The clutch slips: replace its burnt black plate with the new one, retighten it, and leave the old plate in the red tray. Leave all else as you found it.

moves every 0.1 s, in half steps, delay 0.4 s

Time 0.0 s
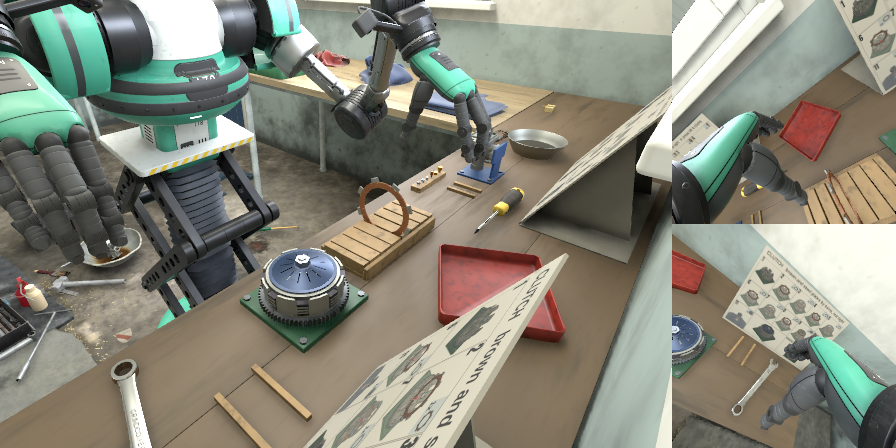C533 R445548324500600500575500434096t515488623i521606624m504606625r487607622l472604602e346527351 L541559392500600501426499567096t515512623i521394624m504394625r487393622l472396602e516569469

hold
L500500520500502500500
L503498549500504500500
L508498573500506500500
L509498586500508500500e513510577
R499498502 L508498593500508500500e523494603
L508498593500508500500e527478620
L506498592500508500500e522466631
L506498592501508503500e511456637
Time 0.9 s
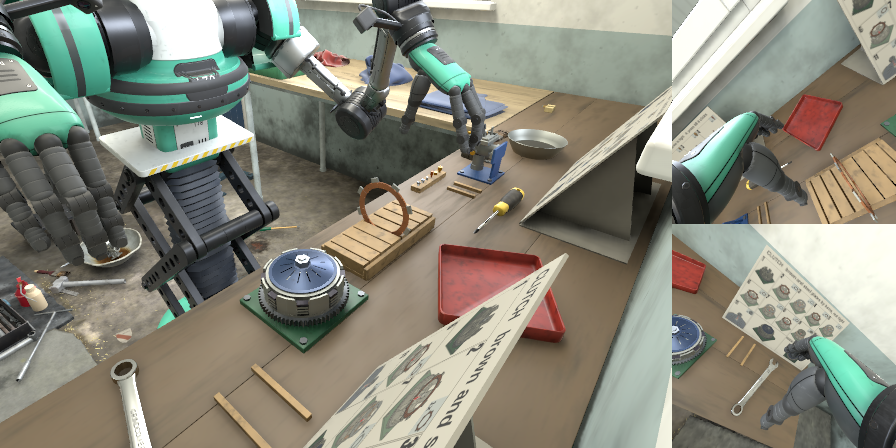C533 R445548324500600500575500434096t515488623i521606624m504606625r487607622l472604602e346526351 L542558406500600500429500570096t515512623i521394624m504394625r487393622l472396602e518571481

L508498593501508503500e491460627
L508498593500508500500e473482604
L507498586500508500500e463502576
L507498575501508503500
L505498550
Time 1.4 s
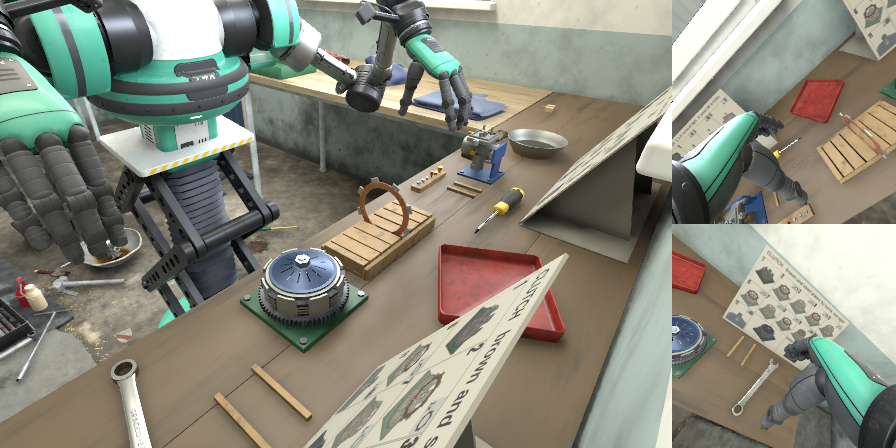C533 R445548324500600500575500434096t515488623i521606624m504606625r487607622l472604602e346527351 L545558431500600500434500575096t515512623i521394624m504394625r487393622l472396602e521563515

L501500522
hold
hold
hold
R500500500 L502500501
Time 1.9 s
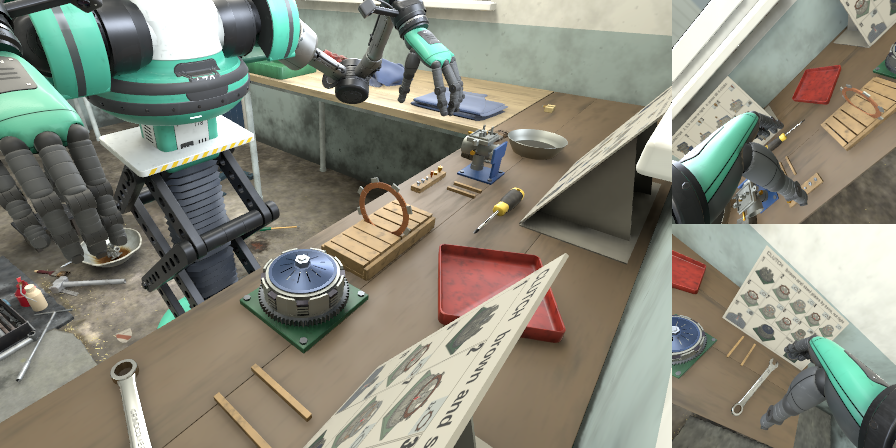C533 R444548324500600500575500434096t515488623i521606624m504606625r487607622l472604602e346527351 L546558447500600500438500579096t515512623i521394624m504394625r487393622l472396602e513565527

R501504498503502499500
R502514494508508497500e505518498
R506524492511512494500e511538496
R510532491514514493500e518550494
R519544495520516493500e523558492
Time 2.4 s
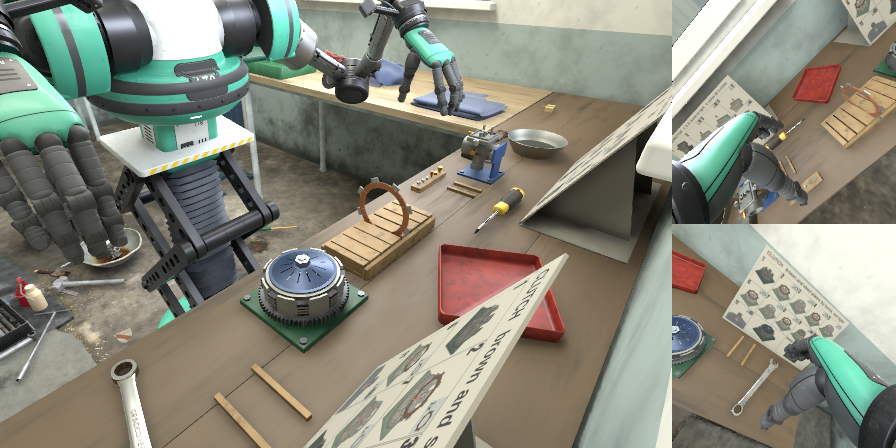C533 R445549324500600500575500433096t515488623i521606624m504606625r487607622l472604602e346527351 L546558447500600500438500579096t515512623i521394624m504394625r487393622l472396602e513565527

R534548502523516492500e537564490
R549556512525514493500e550570489
R567556527524512495500e568570488
R586554543522508499500e586566487
R604546562519504502500e601556487
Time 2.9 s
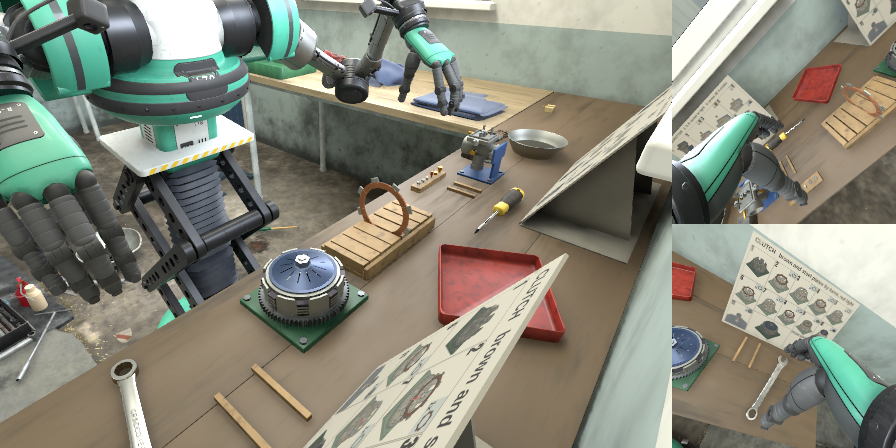C533 R449558323508598516565507425096t515488623i521606624m504606625r487607622l472604602e352541349 L546558447500600500438500579096t515512623i521394624m504394625r487393622l472396602e513565527

R617536578514500504500e614542488
R621522593507496505500e623526492
R618510605499494506500e627510498
R611500611493492506500e627494502
R600494612484490506500e622480509
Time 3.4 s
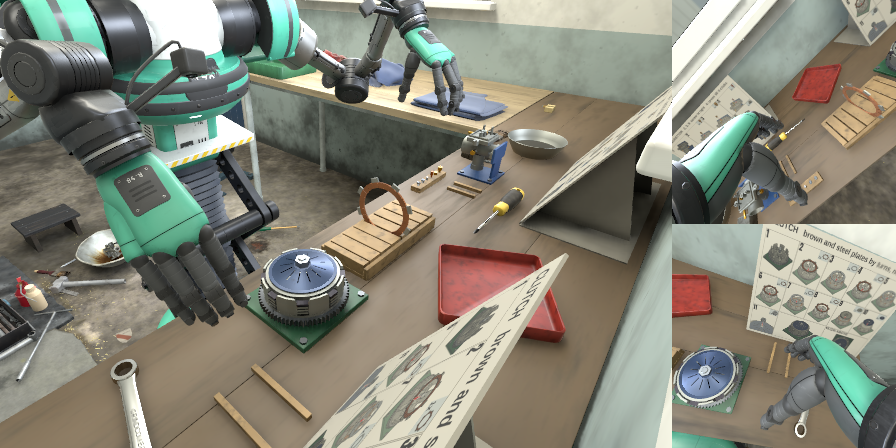C533 R474572337509593535561522424096t515488623i521606624m504606625r487607622l472604602e377556346 L546558447500600500438500579096t515512623i521394624m504394625r487393622l472396602e513565527

R587488607478492506500e616468515
R571484598474492504500e602460520
R557486585473494502500e588460523
R545484572474494500500e573460523
R534486558477496499500e559464521
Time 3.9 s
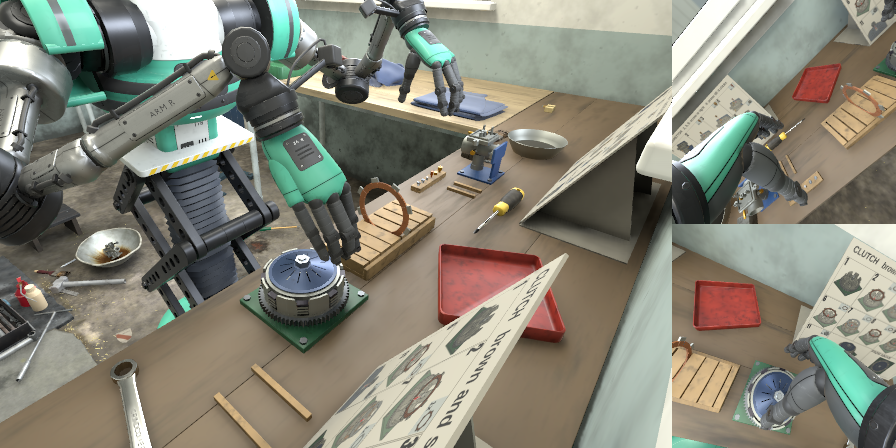C533 R503572366501597526565519426096t515488623i521606624m504606625r487607622l472604602e411554347 L546558447500600500438500579096t515512623i521394624m504394625r487393622l472396602e513565527

R523490543481498498500e542470518
R514492528486498498500e527480514
R507494514e515490506
R502500505498500499500
R500500500
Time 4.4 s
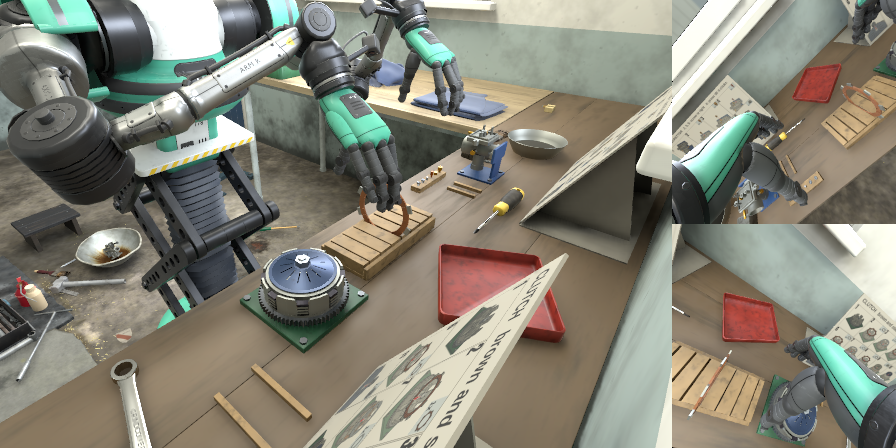C533 R514569384499600503568503426096t515488623i521606624m504606625r487607622l472604602e430543353 L546558447500600500438500579096t515512623i521394624m504394625r487393622l472396602e513565527

hold
hold
B500499500
B498492500
B496480500
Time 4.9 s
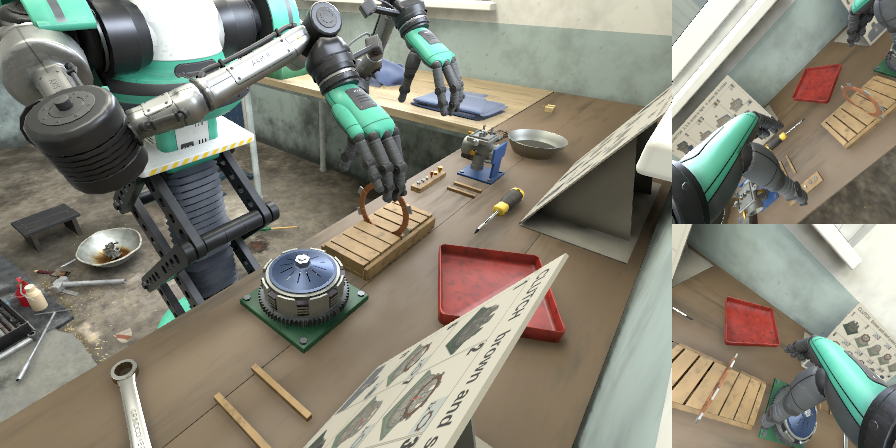C533 R515568385500600500568500427096t515488623i521606624m504606625r487607622l472604602e432542354 L546558447499600500438500579096t515512623i521394624m504394625r487393622l472396602e513565527

L493496497501500498500 B494469500
B492460500
B489450497
L512510477 B478439484
B463433468
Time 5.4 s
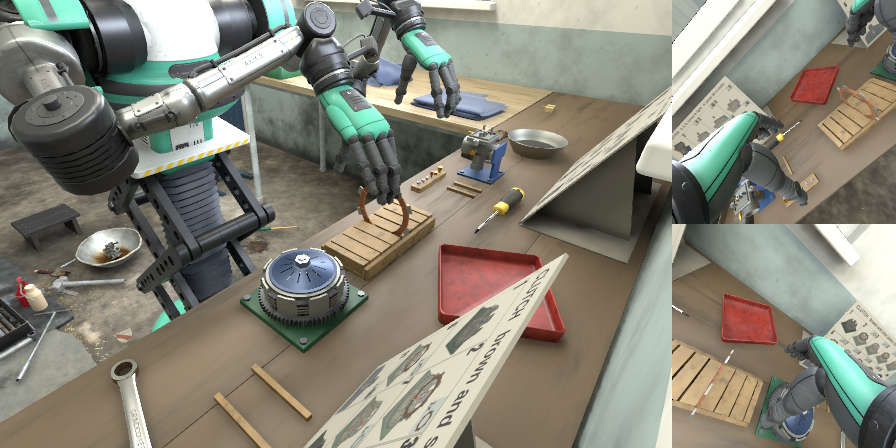C533 R510568382499600500568500427096t515488623i521606624m504606625r487607622l472604602e427542349 L541558444500600500438500578096t515512623i521394624m504394625r487393622l472396602e507565524

L484494421 B451430454
L464524411 B442431444
L449548402515522511500e459560493 B443439448
L412564397522534514500e457568488 B466460477
L425576400523538517500e460560492 B488484495
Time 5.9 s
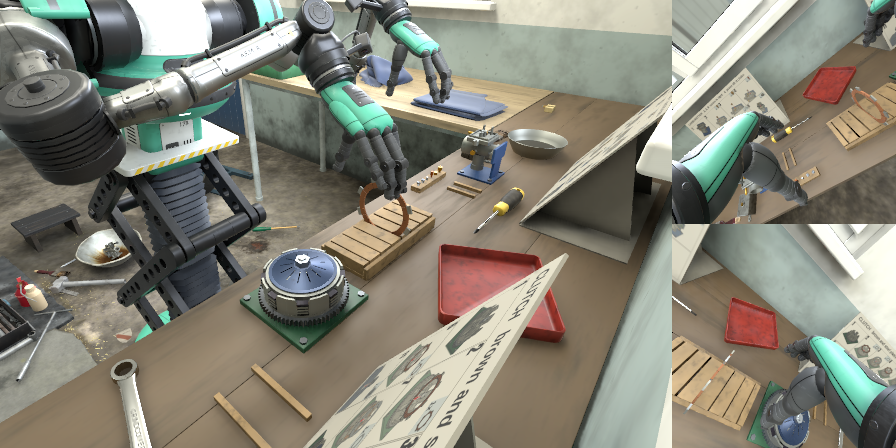C533 R513567380499600498575499434096t515488623i521606624m504606625r487607622l472604602e426544333 L541553451504600494426507567096t515512623i521394624m504394625r487393622l472396602e501560517

L469580404520536515500e466548498
L473564406517534512500e466540507
L443542406517534507500e467534516
R487502479 L422522408516532503500e468528523
R491508481 L427524416516530503500
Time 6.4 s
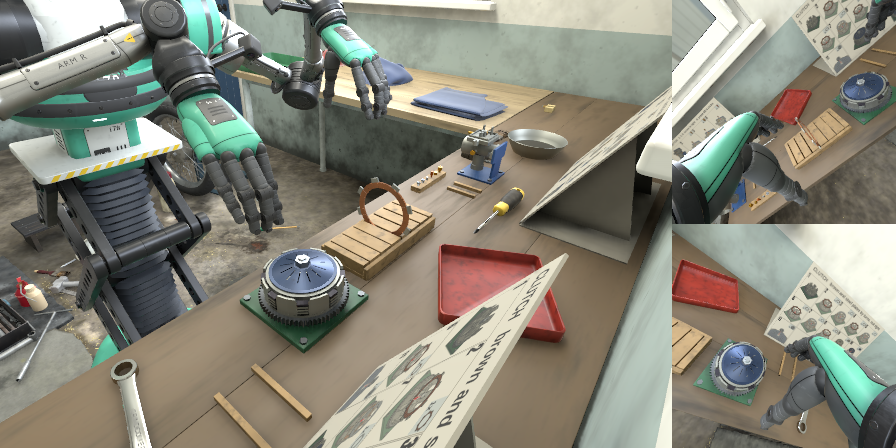C533 R477567361501600499569499427096t515488623i521606624m504606625r488607622l472604602e384545322 L510557425501600497435503576096t515512623i521394624m504394625r487393622l472396602e482563493

R506514481 L446532423
R512516481503502503500 L458538425
R507512479 L454536424515528504500
hold
R497508486 L448536434515524506500e453552519
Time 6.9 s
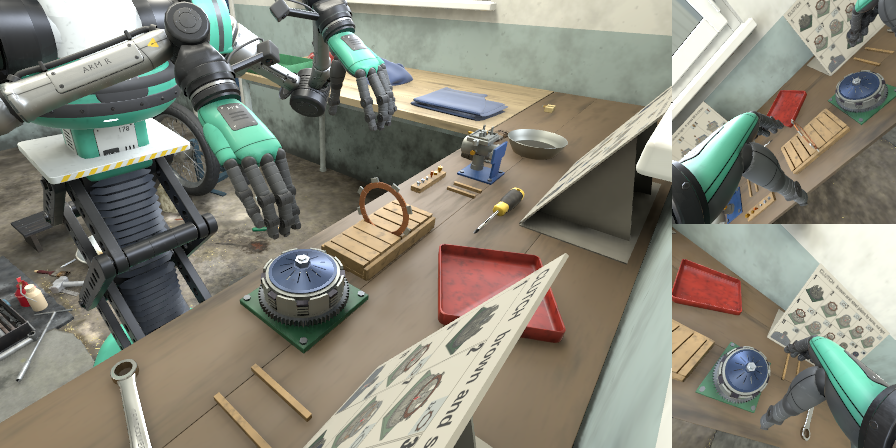C533 R479567360501600499569499427096t515488623i521606624m504606625r487607622l472604602e386545322 L509557422501600499437501578096t515512623i521394624m504394625r487393622l472396602e484564489

Ri499500500m500493500r500499500 Le447562506
Ri497500500m500467494r500480501l501492504
Ri495500500m501444473r501448487l503463506
Ri495500500m502448457r502437457l507439486
R502508486m502471460r502457447l506445457
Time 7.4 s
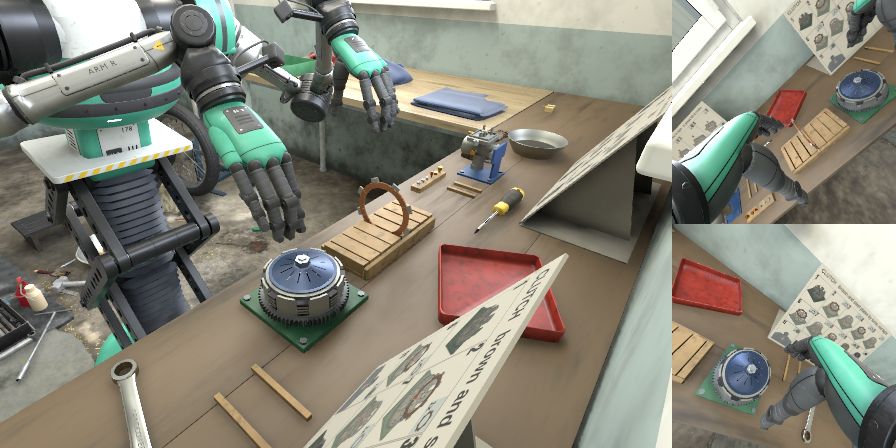C533 R480568360500600500569500427096t515488623i521606624m504606625r488607622l472604602e386545321 L510558422499600499438500578096t515512623i521394624m504394625r487393622l472396602e484566487

Rr502485460l505473453 L452538434515524504500
Rm501498491r501498486
Rm500500494r500500498l500501493
Rm500500496r500500498l500500498
Rr500500498l500500498
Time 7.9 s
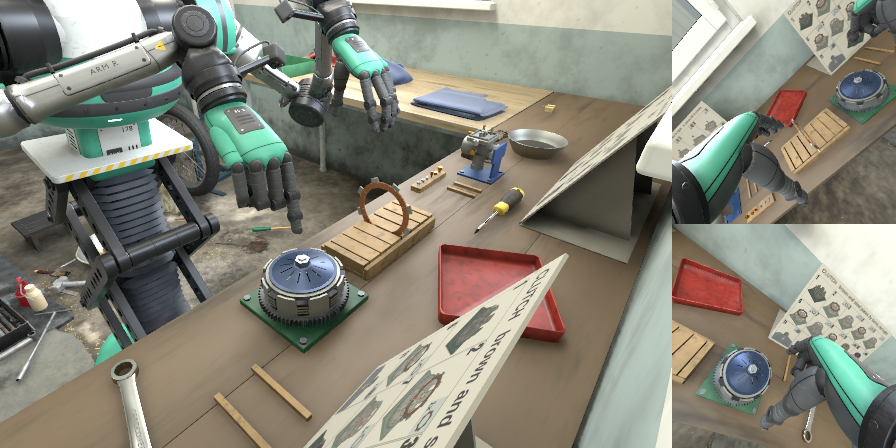C533 R480568360500600500569500427072t515488623i515605624m506544582r489540576l480539578e387545322 L511558422500600499438501578096t515512623i521394624m504394625r487393622l472396602e483568484

Rr500500498l500500498 Li498500500m500512501r500507501l500501501
Rr500500498 Li496500500m500543488r500533498l502518507
Li495500500m501559464r502562474l505549500
Lm502545454r502555453l507563474
Li498500500m502521465r503532452l505544454
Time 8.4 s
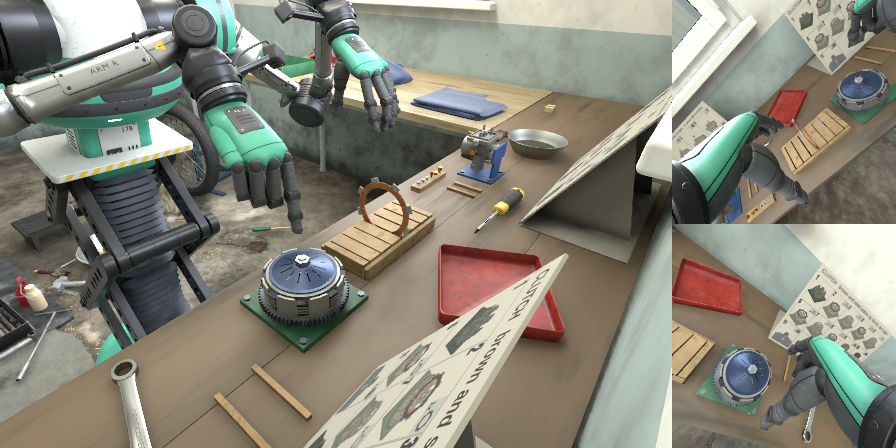C533 R480568360500600500569500427072t515488623i515605624m506543574r490540568l479539560e387545322 L511558422500600499438501578096t515512623i521394624m504396626r488394622l472396602e483568484

Lm501505485l503517458
Lm501502493r500501491
Lm500500495r500500497l501500496
Lr501500498l501500498
Lr500500498
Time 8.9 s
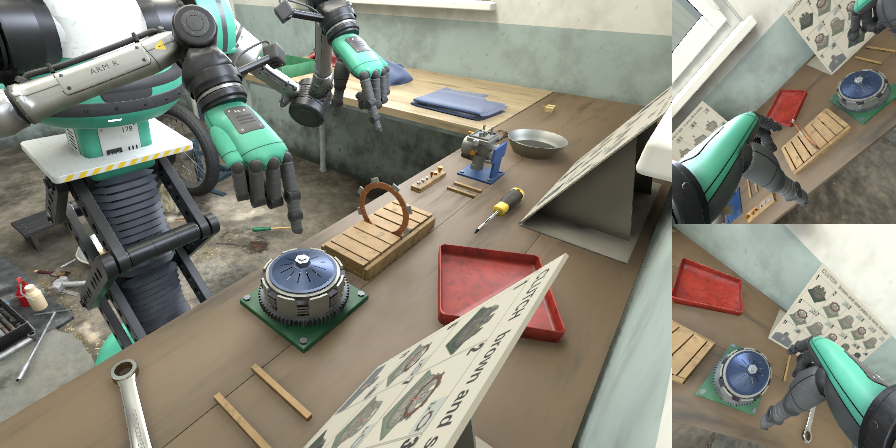C533 R480568360500600500569500427072t515488623i515605624m506543574r490540566l479539560e387545322 L511558422500600499438501578071t515512623i516395624m506456579r490460572l478462566e483568484

R506512485502504501500t500504501i500490502 L455536428t500496501i500504501r500499496l500499498
R514518487502514501500t500510502i500484502 L462530416515524504500t500490501i500509501e482502547
R524528489502524501500t500511501i500484501e604478566 L470526409t500489501i500511501e492484555
R534534493502532501500t500513500i500488500e614462573 L472522408514522502500t500488500i500513497e494476559
R537540494502538501500t500510500i500489500e618452579 L472518414t500490495i499513489e493478562
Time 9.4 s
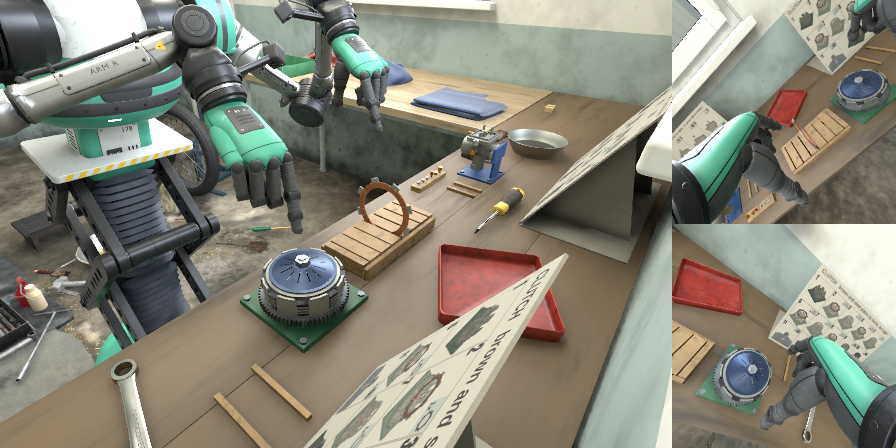C533 R480568360500600500569500427072t515488623i515605624m506543574r490540566l479539560e387545322 L511558422500600499438501578072t515512623i516395624m506456574r490460569l479462560e483568484

R535544495501536503500t500511500i500488500e613462586 L467520425t500488488i500514483e483490565
R528544497500526500500t500512500i500488500e600480586 Lt501488483i501511486
R514542497t500511500i500489500e580492573 L463522439511520500500t500491487i501509493
R504538495502504501500t500510500i500495500 Lt500494492i500503498
R503526493t500509500i500497500 Li501503500
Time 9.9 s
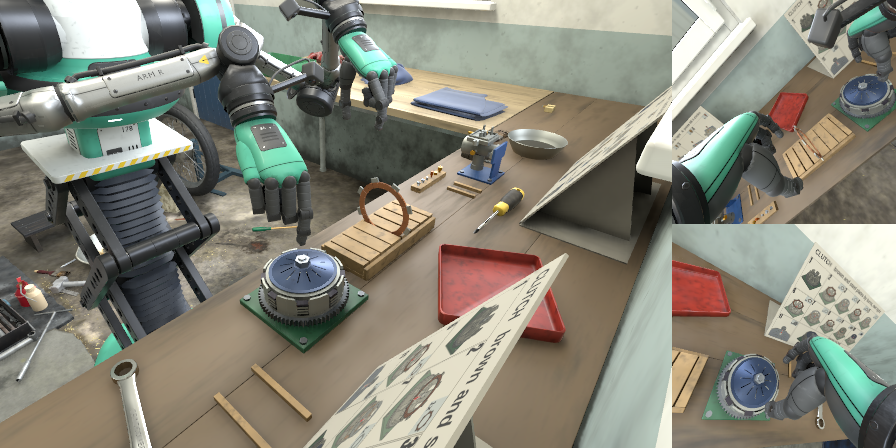C533 R488575361500600500545500411041t515506625i515580626m506543574r490540566l479539560e398541328 L513556416499600501438499578040t516492620i515418615m506456574r490459566l479461559e488561483

Rt500504499i500493498 Lt500496499i500502500
Rt500499500i500499500 Li500503499
Rt500503500 Lt500500501i500501500
Rt501511498i501492498m500500499r500501499l500500499 Lt500499500i500502499
Rt500501500i500501500m500501500r500501500l501500500 Lt501495499i501505499m500500498r500500498l500500499
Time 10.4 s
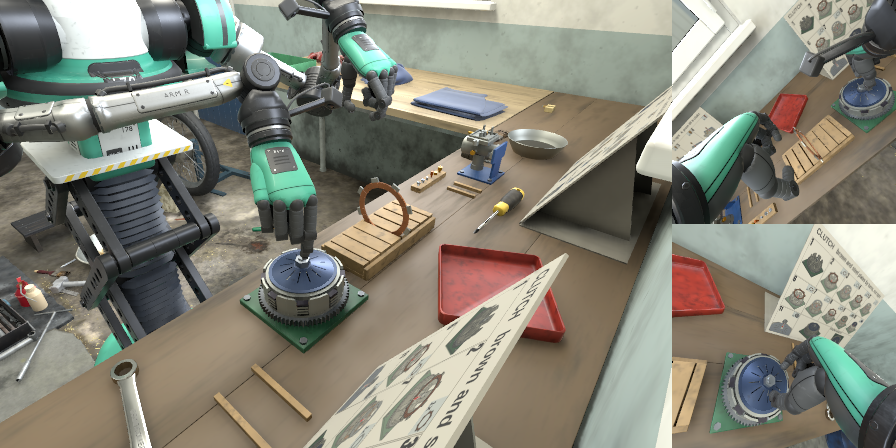C533 R489581361500600500540500408022t515520625i515571626m506543574r490540566l479539560e399543330 L513556416500600500438500578026t516482606i517426608m506456574r490459566l479461559e488561483

R505510493t499500500m500500501 L466526437t500499500i500499500m500501500r500501500l500500501
R507512490t499497501m500500501 L464526437t501500500m500500501
R507512490 L464526437m500500501r500500501l500500501
hold
hold
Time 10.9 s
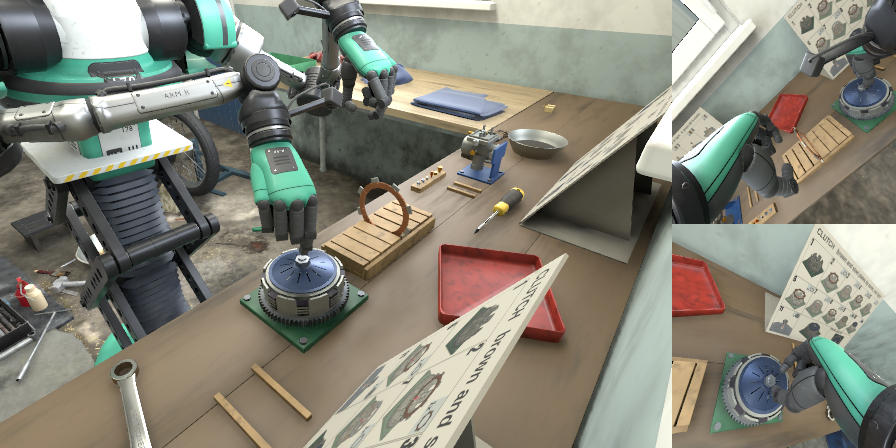C533 R489582361500600500540500408015t516525624i516566625m506544574r490541566l479539559e399543330 L513556416500600500438500578019t516478606i517431607m506456573r490460565l479461559e488561483

R504512495502502501500t500501500
R504526500502508501500t500503500i500498500
R506540502500514500500t501510498i501492498m500500498r500500498l500500499
R506540501500512500500t500502500i500498500m500500499r500499500l499500500
R505534498502506501500t501508498i501492498m500500498r500500498l500500499
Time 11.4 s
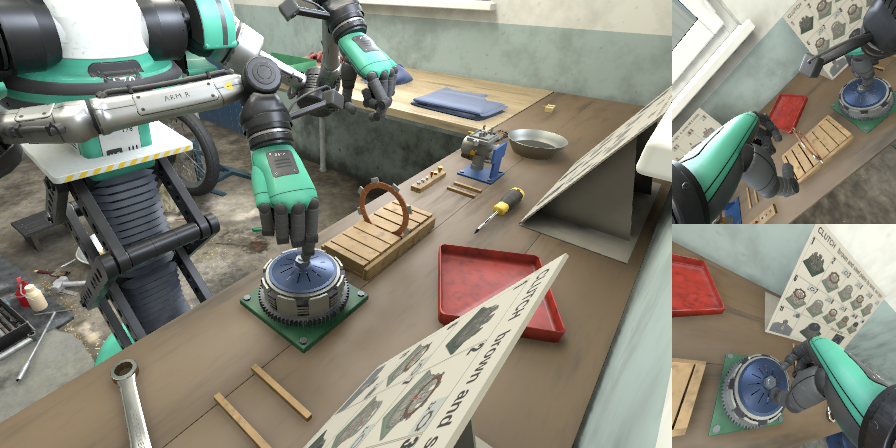C533 R490582360500600500540500408018t515524624i515570625m506544575r490541566l479539560e399543330 L513556415500600500438500579022t517479606i517427607m506457574r490460566l478461560e488562483

R503522497t499496501i499503501m500500501r500500501l500500501
hold
Rt499494501
Rt500497500
Rt500503500i500498500
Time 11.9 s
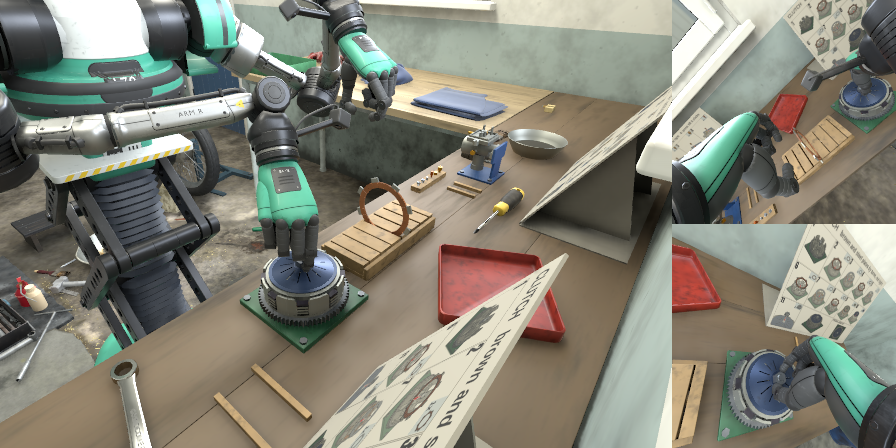C533 R490589361500600500532500405008t516531623i516564624m506543573r490540565l479539559e401546333 L513556415500600500438500579022t517479606i517427607m506457574r490460566l478461560e488562483

R505508493502504501500t500506500i500496500
R504508495502506501500t500505500i500495500
R504508495502502501500t500504500i500495500
R502510494502498501500t500504500i500495500
R502510494502496501500i501494500
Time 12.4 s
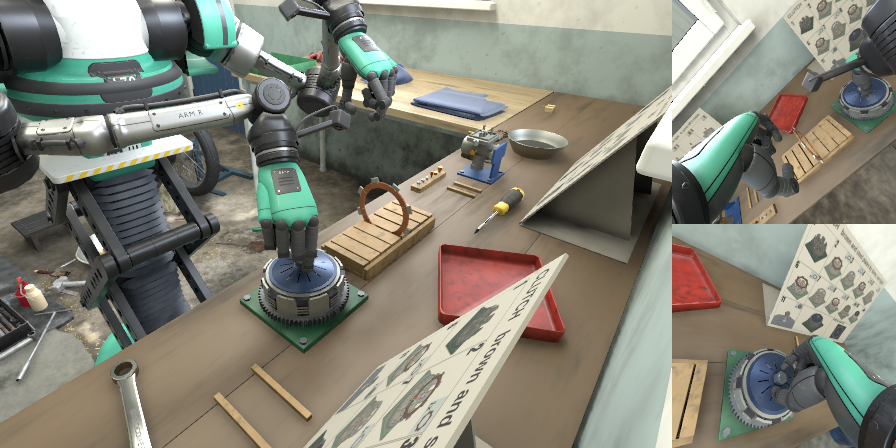C533 R490589362500600500532500405013t515527624i515567625m506543574r490540566l479539560e401546333 L513556415500600500438500579022t517479606i517427607m506457574r490460566l478461560e488562483

Rt500499500i501493500
R502512494502498501500i501492499
R502512494502496501500t500509498i501490497r500500499l500500499
R503512497t502524492i504478491m500500497r500500497l500500498
R503512497501494503500t504536484i506467483l501500497
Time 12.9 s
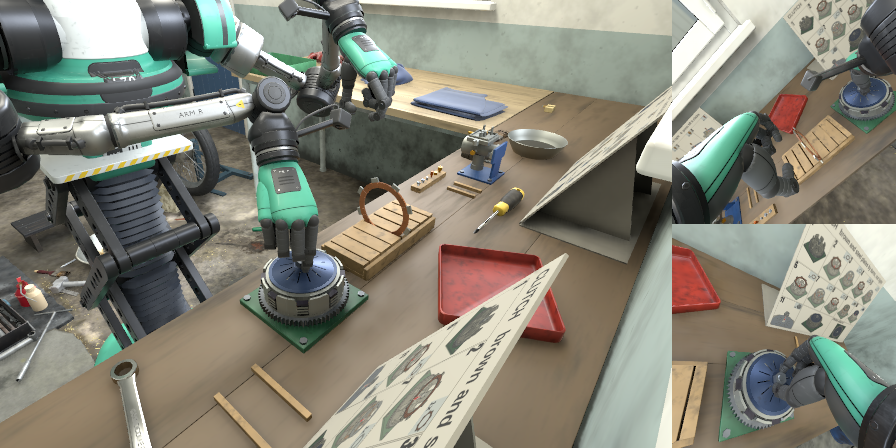C533 R490589361501600500531500405007t515531625i515563627m506543574r490540566l479539560e401546333 L513556415500600500438500579022t517479606i517427607m506457574r490460566l478461560e488562483

R503512497501486503500t505537482i507465481m500500497r500500497
R504512495504478502500t504537482i506464481m500500497r500500497l501501497
R504512495504474502500m500500497r500500497e545480537
R504512495504472502500i507465481m500500497r500500497l500500498
R504512495502472501500m500500497r500500497l500500498
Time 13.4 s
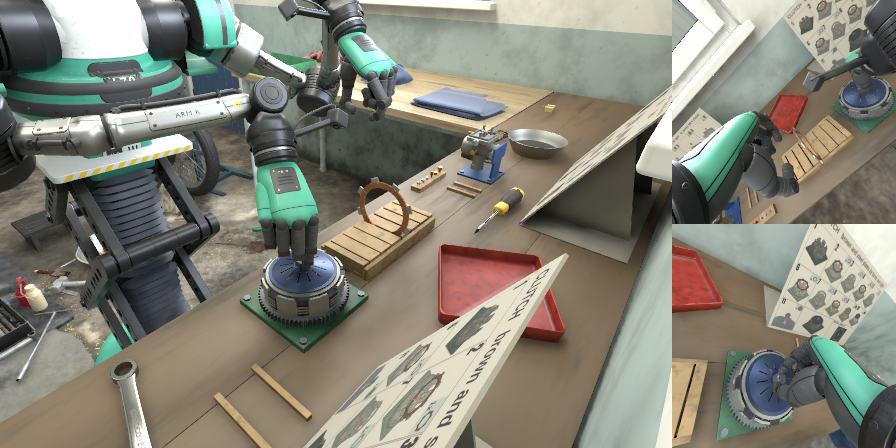C533 R490589361501600499537499407004t516533624i516561626m507544571r490540563l479539557e400546332 L513556415500600500438500579022t517479606i517427607m506457574r490460566l478461560e488562483

R506512496502474501500
R506512496504474502500t500536482m500500497r500501497l500501498
R505512498504470502500
R505512498504460502500m500500497l500501498
R506512496504446502500e535480519
